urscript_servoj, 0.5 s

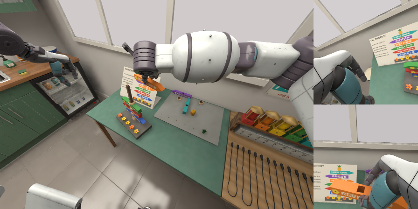R joints 107 17 -91 117 49 -93 139, 616 173 430, 25 43 -87, 86 -51 0, 10, tips 23 39 153, 25 83 155, 9 56 79. L joints 101 100 -78 120 76 -68 33, 509 568 446, 0 0 -100, -98 -17 0, 26, tips 22 -26 153, 22 -90 155, 9 -54 92. Torso joints 549. Base. Head 12 46. Camera 134 18 750, 68 15 -71, 22 -98 0
servoj([1.8635, 0.3024, -1.5907, 2.0364, 0.8527, -1.6285, 2.4287]) # right
rq_move(234) # right
set_thumb([0.023, 0.039, 0.153]) # right
set_index([0.025, 0.083, 0.155]) # right
set_middle([0.009, 0.056, 0.079]) # right
servoj([1.7593, 1.7496, -1.3629, 2.1014, 1.3345, -1.1806, 0.5755]) # left
rq_move(200) # left
set_thumb([0.022, -0.026, 0.153]) # left
set_index([0.022, -0.090, 0.155]) # left
set_middle([0.009, -0.054, 0.092]) # left
set_torso([0.549])
set_base([0.000, 0.000, 0.0000])
set_head([0.2177, 0.7954])

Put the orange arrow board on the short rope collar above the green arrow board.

servoj([1.8749, 0.1360, -1.5728, 1.9440, 0.8768, -1.7113, 2.5019]) # right
rq_move(255) # right
set_thumb([0.027, 0.065, 0.143]) # right
set_index([0.027, 0.056, 0.145]) # right
servoj([1.7586, 1.7481, -1.3634, 2.1031, 1.3328, -1.1810, 0.5787]) # left
set_thumb([0.023, -0.026, 0.153]) # left
set_head([0.2166, 0.7953])
